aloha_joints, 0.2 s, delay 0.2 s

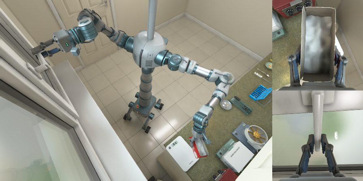R joints 146 18 -108 71 -124 75 -18, 621 -165 1762, 93 -36 -1, 1 -2 100, 17. L joints 73 98 -81 110 60 -65 63, 409 619 1147, 39 36 -85, 67 -74 -1, 64. Torso joints 545. Base. Camera 752 374 2140, -42 -29 -86, -53 85 -2
[1.277, 1.708, -1.420, 1.924, 1.055, -1.134, 1.102, 0.67, 2.548, 0.318, -1.891, 1.243, -2.171, 1.305, -0.319, 0.18, 0.545, 0.000, 0.000, 0.000]

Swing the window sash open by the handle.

[1.301, 1.850, -1.633, 1.952, 0.944, -1.017, 1.289, 0.61, 2.633, 0.470, -1.830, 1.507, -2.133, 1.280, -0.269, 0.00, 0.545, 0.000, 0.000, 0.000]
